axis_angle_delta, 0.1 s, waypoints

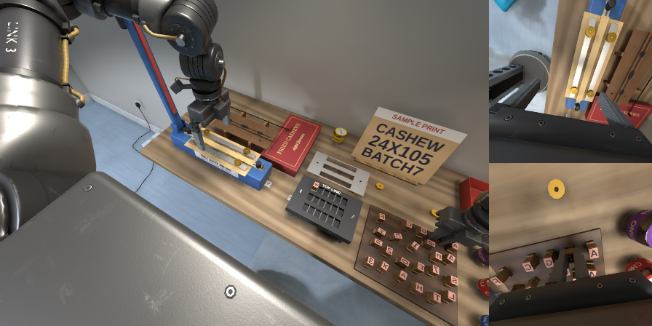R 556 -354 25, 0 0 -100, -2 -100 0, 14. L 431 330 209, 0 0 -100, 100 -2 0, 110. Base. Camera 114 38 623, 52 31 -80, 51 -86 0

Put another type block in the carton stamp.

right position: 0.0 0.0 2.2; rotation: 0.34 -0.91 0.25 0.2; gripper: 0.0
left position: 0.0 -0.1 0.0; rotation: -0.75 0.39 0.53 0.3
base: 0.0 0.0 0.0
